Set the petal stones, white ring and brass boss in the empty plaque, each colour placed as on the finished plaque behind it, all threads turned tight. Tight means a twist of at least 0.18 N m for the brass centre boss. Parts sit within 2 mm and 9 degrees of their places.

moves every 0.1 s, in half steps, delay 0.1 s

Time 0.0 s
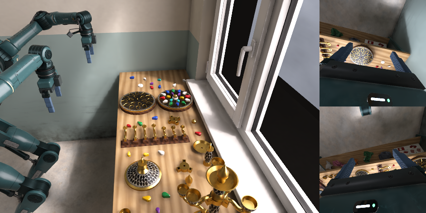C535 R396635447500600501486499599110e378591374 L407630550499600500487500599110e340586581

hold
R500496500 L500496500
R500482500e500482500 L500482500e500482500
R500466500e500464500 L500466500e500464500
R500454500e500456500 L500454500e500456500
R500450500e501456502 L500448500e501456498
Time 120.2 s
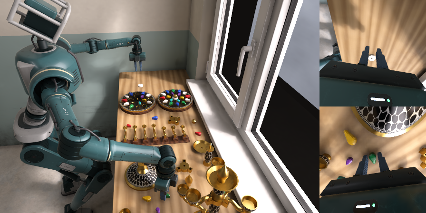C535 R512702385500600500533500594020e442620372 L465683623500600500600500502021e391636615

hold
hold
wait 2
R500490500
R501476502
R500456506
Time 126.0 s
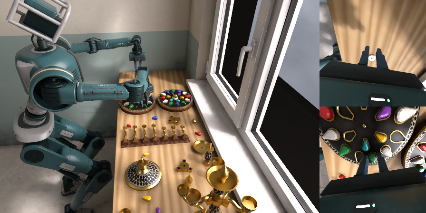C535 R481695531500600501579500561026e477626456 L465683623500600500600500502021e391636615

R501474498500502500503
R501454489
R504444472500510500500
R508452440500528500500
R512468411500548500500
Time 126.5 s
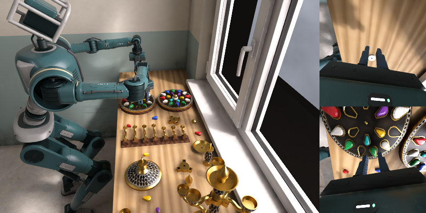C535 R482685527500600501583499556029e479620448 L465683623500600500600500502021e390636615

R515486392500568500500
R516498387500578500500
R517500383500584500500
R515500384498582501500
R514500382499584502500
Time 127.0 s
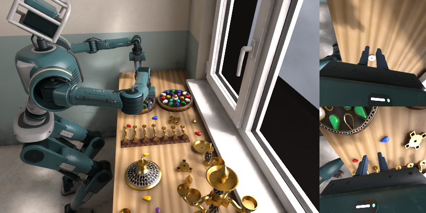C535 R486682496501600501600499490029e477619418 L465683623500600500600500502021e390636615

R515500385501584502500
R517500383500584500500e454490403
R515500384498582501500
R515500384500582500500
R515502385500582500500
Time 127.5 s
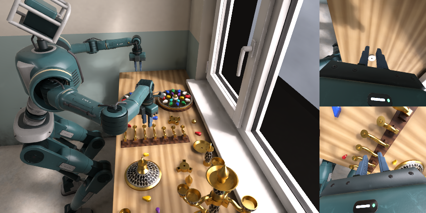C535 R490682464501600501563501422029e463618390 L465683623500600500600500502021e391636615

R513508384498582501500
R506520398498572501500
R492544429500552500500
R483558463500530500500
R484552488498512501500
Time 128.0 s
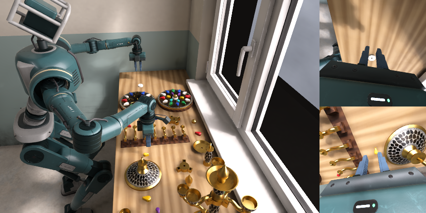C535 R491689439501600501504501400029e448620377 L465683623500600500600500502021e391636615

R487536499498504501500
R493520504
R496512501
hold
hold
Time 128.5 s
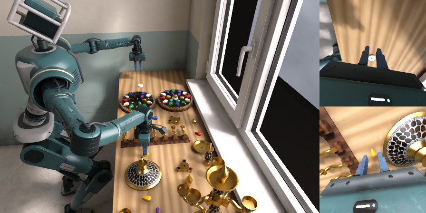C535 R489696438500600500500500400029e449621377 L465683623500600500600500502021e391636615

hold
R498510501502494499500
R498520499502490499500
R497524497500492500500
R499520498
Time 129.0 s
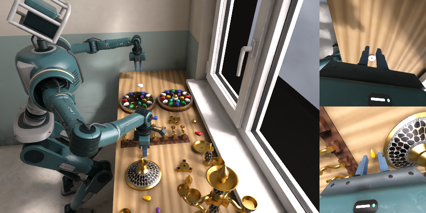C535 R488700438501600501506501400029e449622377 L465683623500600500600500502021e391636615

R500512500500498500500
R500508500
hold
hold
R500500500500500500479
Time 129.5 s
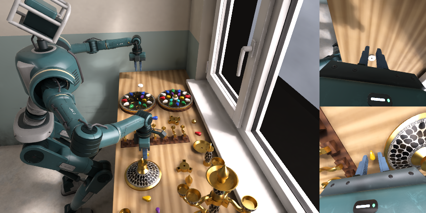C535 R488702438500600501507501400029e449622377 L465683623500600500600500502021e391636615

hold
hold
hold
hold
hold
R501488502
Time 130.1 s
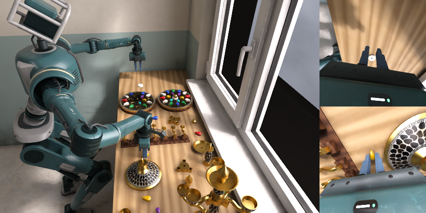C535 R488702438500600501507501400014e449622377 L465683623500600500600500502021e391636615

R501474502e497488497
R500456506e496482495
R495446518
R488448547500502500500
R481458580500504500500
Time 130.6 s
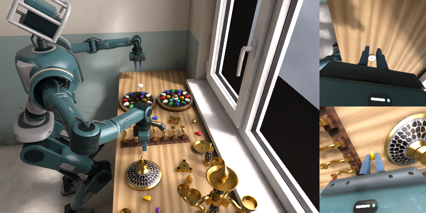C535 R487690443501600501506501400014e450619378 L465683623500600500600500502021e391636615

R475476603500506500500
R474492613500506500500
R471500618500506500500
R471500618500506500500e567506597
R472500620502508499500e561502603
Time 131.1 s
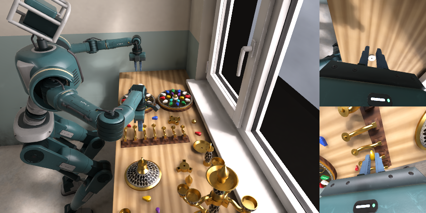C535 R480687474501600501500501400014e469621400 L465683623500600500600500502021e390635615

R473500618502508499500e551502606
R472500620500508500500
R471498618500506500500
R471498618502506501500
R472500620502506501500
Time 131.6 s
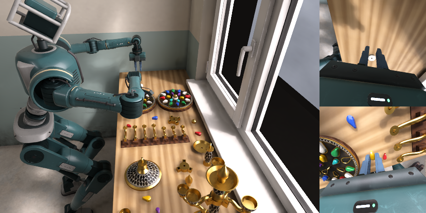C535 R472687507500600501493501400014e479623432 L465683623500600500600500502021e391636615

R472500620500508500500
R473500616500508500500
R473500610502506499500
R475502601
R479506581502502499500
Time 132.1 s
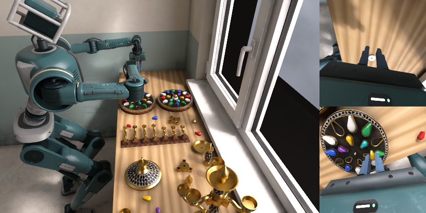C535 R464687538500600500487500401014e476625463 L465683623500600500600500502021e391636615

R482512559
R487514535
R492512517
R495510505
hold
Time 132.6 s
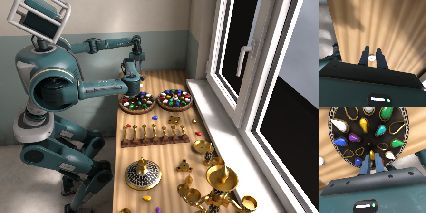C535 R460690547500600501487501401014e472627472 L465683623500600500600500502021e391636615

R498502501
hold
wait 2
R496506501
R492514502
R490518503
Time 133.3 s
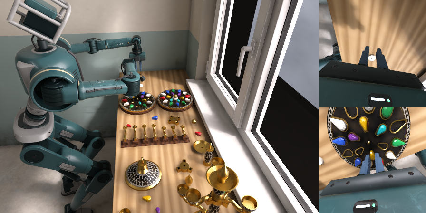C535 R459691547500600501487501401014e472628472 L465683623500600500600500502021e391636615

R490518503
R492514502
R498510501
R500506500
R500504500
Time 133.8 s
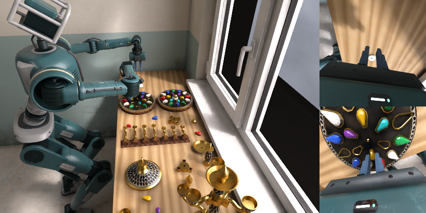C535 R458695548500600501487501401014e471630473 L465683623500600500600500502021e391636615

hold
hold
R500502500500500500510
R500502500500500500507
hold
hold
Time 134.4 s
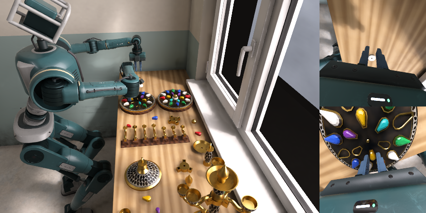C535 R458695548500600501487501401021e471630473 L465683623500600500600500502021e391636615

R502494499
R504484499
R512474490500500500513
R526468476500498500500
R545472462500494500500
R561484450500490500500
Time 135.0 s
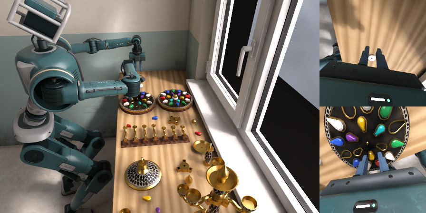C535 R462689544500600501488501401034e474626467 L465683623500600500600500502021e391636615

R570496440500486500500
R574498437500482500500
R572498438500482500500
R570498439498482501500
R570500439498484501500
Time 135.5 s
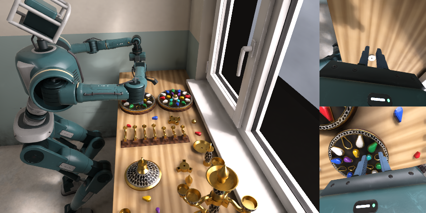C535 R481688528500600501503501400034e479625450 L465683623500600500600500502021e391636615

R570500440499484498500
R568506439499484498500
R558518442500486500500
R537528456500490500500
R512534476e499504482
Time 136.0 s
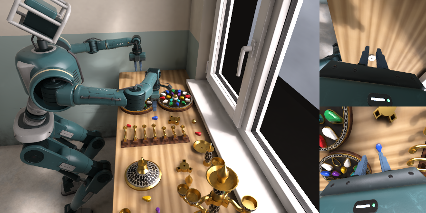C535 R499690512500600501517501401034e480626438 L465683623500600500600500502021e391636615

R495530491500498500500e498506494
R493518498
R496510499
hold
hold
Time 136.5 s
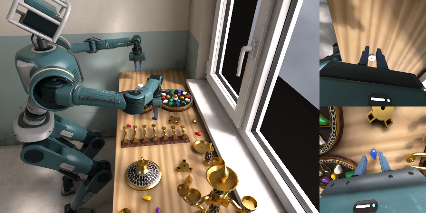C535 R499696510500600501519501402034e479627437 L465683623500600500600500502021e390636615

hold
R499510498499496498500
R501520496498494499500
R501522498498496501500
R502518499
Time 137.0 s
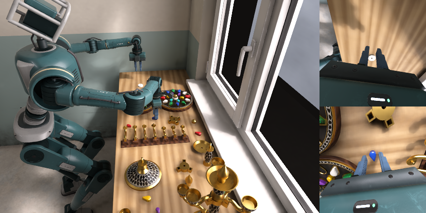C535 R499699509501600500522500402034e479628438 L465683623500600500600500502021e390636615

R502514499
R500508500
hold
hold
R500500500500498500477
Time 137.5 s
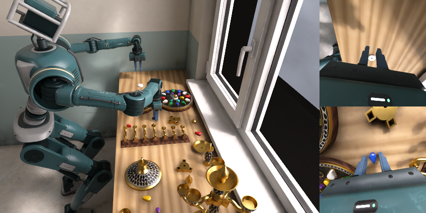C535 R499701509501600500522500402034e479629438 L465683623500600500600500502021e390636615

hold
R500500500500500500500
hold
hold
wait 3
R500488500
